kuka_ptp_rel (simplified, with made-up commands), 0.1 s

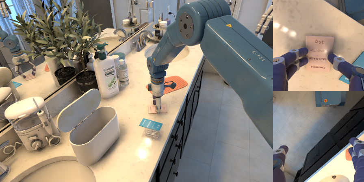R joints 161 0 86 0 -74 -90, 545 -226 1239, 0 0 -100, 0 100 0, 126, tips 0 -75 146, 12 74 147, -12 74 147. L joints 119 4 75 -2 -41 -21, 634 255 920, 3 -1 -100, -94 33 -3, 40, tips 0 28 145, 12 -29 147, -12 -29 147. Torso joints 782. Camera 19 533 1493, 78 -23 -58, -33 -94 -7

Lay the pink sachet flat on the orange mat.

R: PTP_REL {A1 0.10, A2 0.03, A3 0.10, A4 -0.02, A5 0.03, A6 0.00}
L: PTP_REL {A1 0.48, A2 0.01, A3 0.32, A4 -0.06, A5 -0.14, A6 0.05}
L: GRIP(25.8)
